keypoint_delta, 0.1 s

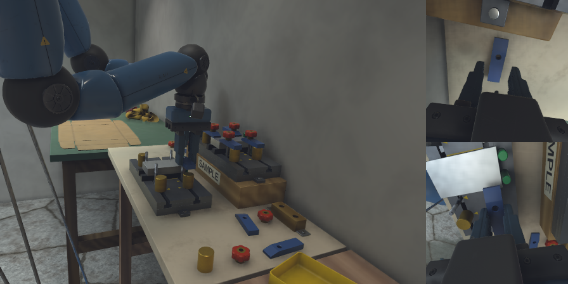R -45 239 692, 0 100 0, 90 0 44, 22. L -49 289 1009, 0 100 0, -89 0 -45, 39. Base. Camera 1046, 2 27 96, 100 -8 0

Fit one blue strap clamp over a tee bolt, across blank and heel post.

R500502500520501510481500491 L500500500 B500500500
